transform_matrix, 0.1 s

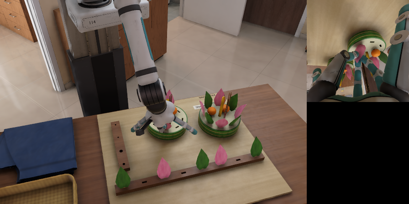R 612 50 116, -26 33 -91, -76 51 40, 7, tips 0 -9 147, 113 -36 129, 7 11 147, -8 10 147, -112 -36 130. Base. Camera 1191 -288 818, -67 34 -67, 46 89 -1
matrix: -0.593 -0.763 -0.257 0.612 -0.795 0.507 0.333 0.050 -0.124 0.402 -0.907 0.116; gripper: 0.007; thumb: 0.000 -0.009 0.147; index: 0.113 -0.036 0.129; middle: 0.007 0.011 0.147; ring: -0.008 0.010 0.147; little: -0.112 -0.036 0.130
base: 0.000 0.000 0.000

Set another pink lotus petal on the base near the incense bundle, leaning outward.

matrix: -0.593 -0.763 -0.257 0.612 -0.795 0.507 0.333 0.050 -0.124 0.402 -0.907 0.118; gripper: 0.011; thumb: 0.000 -0.012 0.146; middle: 0.009 0.013 0.147; ring: -0.010 0.013 0.147; little: -0.112 -0.037 0.130
